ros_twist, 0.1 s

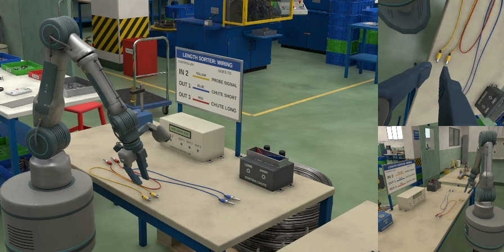R 125 -352 926, 32 -11 -94, 90 -29 33, 22. Base. Camera -1452 -1263 1735, 86 40 -32, 42 -91 1

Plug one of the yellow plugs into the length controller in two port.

twist: {linear: {x: 0.000, y: 0.001, z: -0.048}, angular: {x: 0.00, y: 0.00, z: 0.00}}
gripper: {position: 0.022}
cmd_vel: {linear: {x: 0.000, y: 0.000}, angular: {z: 0.00}}
